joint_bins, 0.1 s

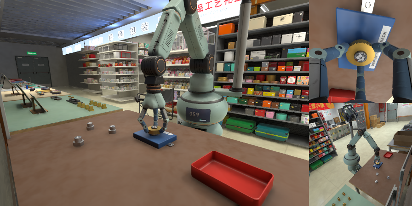R joints 14 33 108 4 31 -155, 443 -118 47, 0 0 -100, -74 67 0, 51, tips 0 -33 146, 29 17 146, -29 17 146. Torso joints 274. Base. Camera 1007 132 280, -90 -39 -20, -40 92 -1

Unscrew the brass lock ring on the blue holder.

128 128 128 128 128 120 96 128 127 128 130 129 127 126 129 127 128 128 128 128
